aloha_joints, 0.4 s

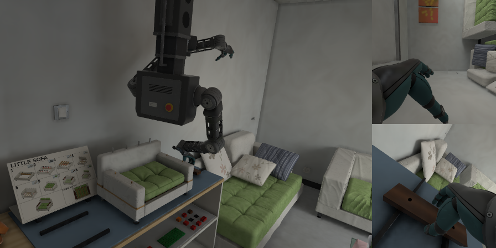R joints 22 8 -74 73 -14 -70 91, 424 24 59, -1 0 -100, 98 -22 -1, 59, tips 15 10 124, 21 84 125, 4 84 125, -13 85 122. L joints 133 -8 -84 68 57 -89 20, 530 -138 911, 67 51 -54, -71 65 -27, 96, tips 15 12 123, 21 -106 124, 4 -106 125, -13 -107 122. Torso joints 585. Base. Camera -1218 -693 864, 88 41 -25, 44 -89 9
[2.325, -0.146, -1.462, 1.183, 1.001, -1.550, 0.342, 1.00, 0.015, 0.012, 0.123, 0.021, -0.106, 0.124, 0.004, -0.106, 0.125, -0.013, -0.107, 0.122, 0.391, 0.135, -1.294, 1.275, -0.242, -1.218, 1.581, 0.61, 0.015, 0.010, 0.124, 0.021, 0.084, 0.125, 0.004, 0.084, 0.125, -0.013, 0.085, 0.122, 0.585, 0.000, 0.000, 0.000]

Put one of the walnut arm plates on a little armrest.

[2.325, -0.146, -1.462, 1.184, 1.000, -1.550, 0.343, 1.00, 0.015, 0.012, 0.123, 0.021, -0.106, 0.124, 0.004, -0.106, 0.125, -0.013, -0.107, 0.122, 0.389, 0.132, -1.295, 1.264, -0.246, -1.210, 1.585, 0.51, 0.015, 0.015, 0.124, 0.021, 0.080, 0.125, 0.004, 0.081, 0.125, -0.013, 0.079, 0.122, 0.585, 0.000, 0.000, 0.000]
